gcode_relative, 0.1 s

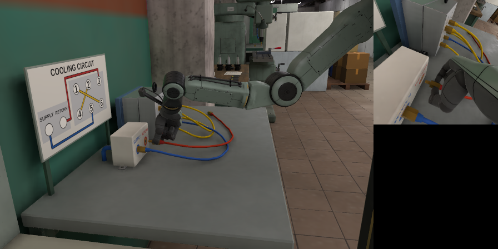R 317 669 879, -5 37 -93, 89 -41 -21, 5, tips 22 38 129, 24 70 131, 8 54 75, -14 52 66. Base. Camera -711 792 1277, 93 -21 -30, -23 -97 -3

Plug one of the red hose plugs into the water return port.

G91 G1 X1.7 Y2.8 Z1.2 A0.0 B0.0 C0.0 S0.0
M100 (index) 0.9 -1.3 -0.5
M100 (ring) 0.0 -1.0 1.1
